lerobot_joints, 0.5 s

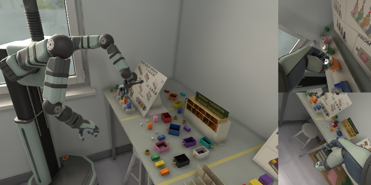R joints 119 10 -30 128 -58 18 -76, 384 -240 100, 0 -1 -100, 74 68 -1, 48, tips 13 9 105, 20 69 105, 6 70 105, -8 33 55. L joints 104 -5 19 72 63 -51 106, 464 230 85, 0 0 -100, 73 -69 0, 11, tips 13 -29 104, 20 -53 106, 5 -52 104, -8 -34 49. Torso joints 812. Base. Camera 710 -904 708, -11 88 -46, 99 14 2
{"right_j1.pos": 119.3, "right_j2.pos": 9.5, "right_j3.pos": -30.3, "right_j4.pos": 127.8, "right_j5.pos": -57.5, "right_j6.pos": 17.8, "right_j7.pos": -76.2, "right_grip.pos": 59, "right_thumb_x.pos": 12.9, "right_thumb_y.pos": 8.8, "right_thumb_z.pos": 104.6, "right_index_x.pos": 20.4, "right_index_y.pos": 69.0, "right_index_z.pos": 105.4, "right_middle_x.pos": 5.8, "right_middle_y.pos": 69.7, "right_middle_z.pos": 105.5, "right_ring_x.pos": -8.4, "right_ring_y.pos": 33.5, "right_ring_z.pos": 55.1, "left_j1.pos": 104.3, "left_j2.pos": -4.6, "left_j3.pos": 19.3, "left_j4.pos": 72.1, "left_j5.pos": 63.1, "left_j6.pos": -50.9, "left_j7.pos": 106.0, "left_grip.pos": 13, "left_thumb_x.pos": 12.6, "left_thumb_y.pos": -29.0, "left_thumb_z.pos": 103.9, "left_index_x.pos": 20.4, "left_index_y.pos": -52.8, "left_index_z.pos": 105.5, "left_middle_x.pos": 4.8, "left_middle_y.pos": -51.6, "left_middle_z.pos": 104.2, "left_ring_x.pos": -8.0, "left_ring_y.pos": -33.7, "left_ring_z.pos": 49.0, "t1.pos": 812.4, "forward.pos": 0.0, "left.pos": 0.0, "turn_left.pos": 0.0}

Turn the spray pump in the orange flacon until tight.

{"right_j1.pos": 119.5, "right_j2.pos": 9.5, "right_j3.pos": -30.4, "right_j4.pos": 127.9, "right_j5.pos": -57.5, "right_j6.pos": 17.7, "right_j7.pos": -76.1, "right_grip.pos": 60, "right_thumb_x.pos": 13.0, "right_thumb_y.pos": 8.9, "right_thumb_z.pos": 104.6, "right_index_x.pos": 20.3, "right_index_y.pos": 68.4, "right_index_z.pos": 105.4, "right_middle_x.pos": 5.8, "right_middle_y.pos": 69.8, "right_middle_z.pos": 105.5, "right_ring_x.pos": -8.4, "right_ring_y.pos": 33.6, "right_ring_z.pos": 54.9, "left_j1.pos": 115.2, "left_j2.pos": -9.1, "left_j3.pos": 17.0, "left_j4.pos": 102.0, "left_j5.pos": 50.1, "left_j6.pos": -12.9, "left_j7.pos": 85.5, "left_grip.pos": 0, "left_thumb_x.pos": 14.1, "left_thumb_y.pos": -47.6, "left_thumb_z.pos": 96.4, "left_index_x.pos": 18.2, "left_index_y.pos": -41.1, "left_index_z.pos": 101.2, "left_middle_x.pos": 4.8, "left_middle_y.pos": -46.2, "left_middle_z.pos": 101.8, "left_ring_x.pos": -8.1, "left_ring_y.pos": -35.1, "left_ring_z.pos": 47.6, "t1.pos": 811.7, "forward.pos": 0.1, "left.pos": 0.0, "turn_left.pos": 0.0}
